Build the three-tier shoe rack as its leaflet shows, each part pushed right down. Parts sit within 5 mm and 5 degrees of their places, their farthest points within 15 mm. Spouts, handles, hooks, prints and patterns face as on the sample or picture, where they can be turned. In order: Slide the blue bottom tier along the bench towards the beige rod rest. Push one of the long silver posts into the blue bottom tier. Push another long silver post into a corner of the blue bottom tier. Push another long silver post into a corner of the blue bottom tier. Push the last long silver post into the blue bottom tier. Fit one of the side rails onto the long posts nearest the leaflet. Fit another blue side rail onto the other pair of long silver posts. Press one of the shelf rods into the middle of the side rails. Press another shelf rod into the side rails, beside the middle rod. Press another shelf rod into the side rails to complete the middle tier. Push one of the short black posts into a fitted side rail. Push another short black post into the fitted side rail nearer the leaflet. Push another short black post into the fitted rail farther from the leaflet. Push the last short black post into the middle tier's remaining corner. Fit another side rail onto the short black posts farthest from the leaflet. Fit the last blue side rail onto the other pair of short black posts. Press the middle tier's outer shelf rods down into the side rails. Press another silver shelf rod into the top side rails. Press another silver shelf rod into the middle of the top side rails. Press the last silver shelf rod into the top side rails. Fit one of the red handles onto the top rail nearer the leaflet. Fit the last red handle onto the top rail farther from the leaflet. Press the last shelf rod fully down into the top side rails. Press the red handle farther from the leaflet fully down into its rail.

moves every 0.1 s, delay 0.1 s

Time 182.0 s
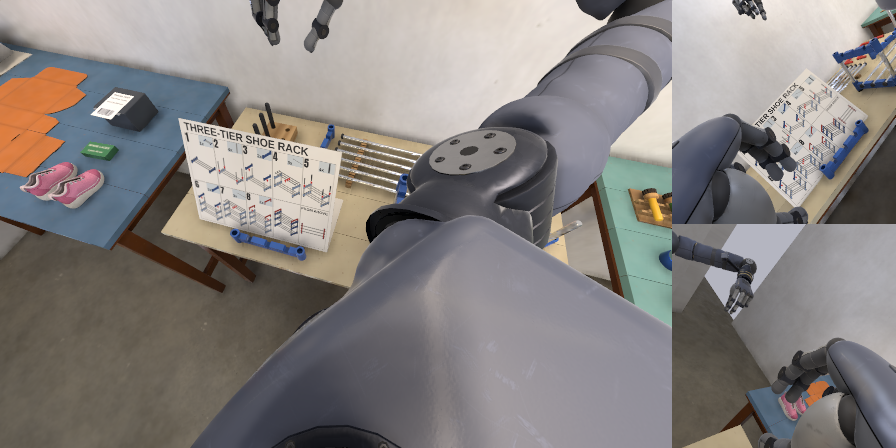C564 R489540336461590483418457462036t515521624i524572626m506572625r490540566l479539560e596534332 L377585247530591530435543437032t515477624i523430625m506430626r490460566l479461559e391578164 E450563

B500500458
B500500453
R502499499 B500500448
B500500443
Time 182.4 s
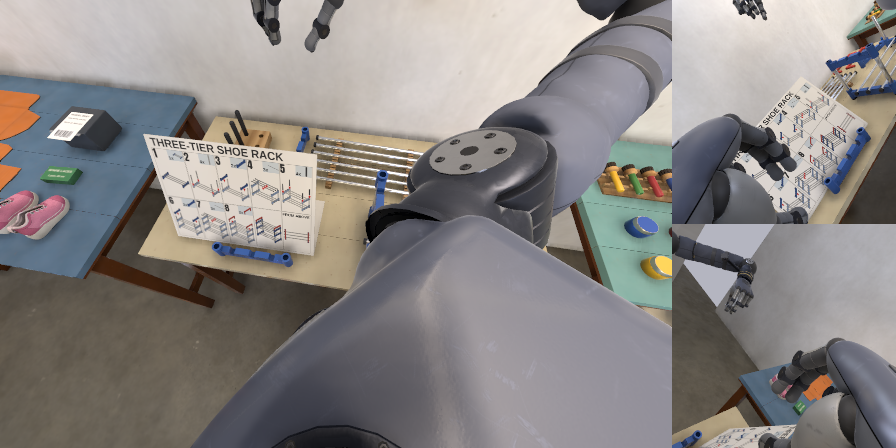C564 R490540336461590483418457462036t515521624i524572626m506572625r490540566l479539560e597534331 L377585247530591530435543437032t515477624i523430625m506430626r490460566l479461559e391578164 E450563

B500500439
L500500501 B500500435
B500500431
L501500500500501500500 B500500427
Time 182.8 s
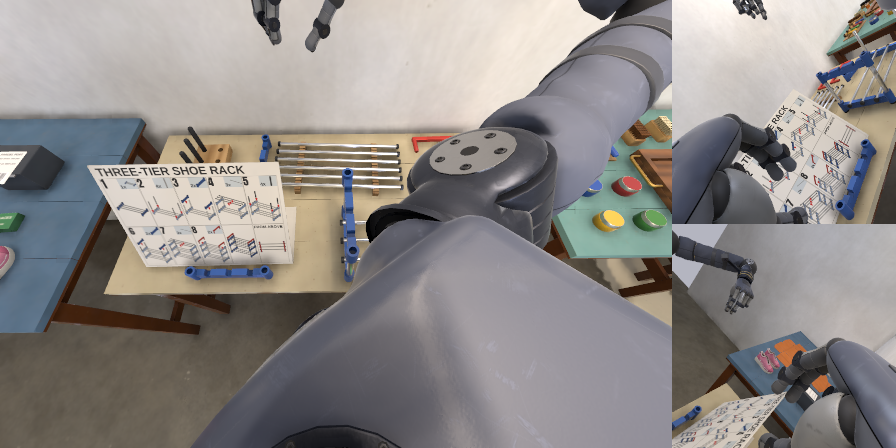C564 R490540336461590483418457462036t515521624i524572626m506572625r490540566l479539560e597533331 L377585247530591530435543437032t515477624i523430625m506430626r490460566l479461559e391578164 E450563

R501500500 B500500425
L500500500 B500500422
B500500420
L500500500 B500500418
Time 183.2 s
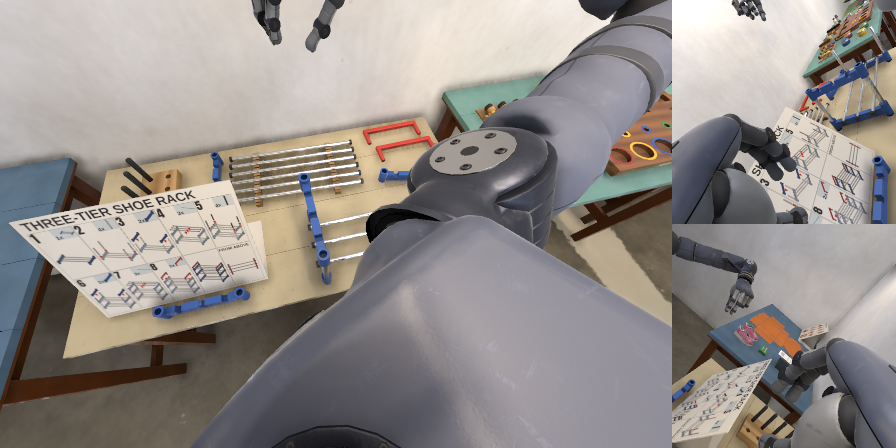C564 R490540336461590483418457462036t515521624i524572626m506572625r490540566l479539560e600533328 L377585248530590530435543437032t515477624i523430625m506430626r490460566l479461559e389578168 E450563

B500500417
B500500415
B500500414
B500500414
